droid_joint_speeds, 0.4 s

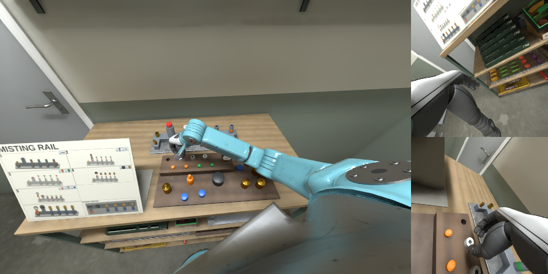R joints 37 26 -42 102 25 -76 28, 515 -130 930, 0 0 -100, 96 29 0, 27, tips 15 26 125, 24 68 125, 7 68 125. L joints -58 34 11 111 23 -15 13, 150 400 754, 0 0 -100, -100 0 0, 96, tips 15 12 123, 21 -106 124, 4 -106 125. Torso joints 381. Base. Head -30 46. Camera 115 -40 1439, 61 -35 -71, -50 -87 0

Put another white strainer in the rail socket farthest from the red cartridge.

[-0.01, 0.00, 0.00, -0.01, -0.01, 0.03, 0.00, 0.72, 0.000, 0.000, 0.000, 0.000, 0.000, 0.000, 0.000, 0.000, 0.000, 0.00, 0.00, 0.00, 0.00, 0.00, 0.00, 0.00, 0.00, 0.000, 0.000, 0.000, 0.000, 0.000, 0.000, 0.000, 0.000, 0.000, 0.000, 0.000, 0.000, 0.000, 0.00, 0.00]
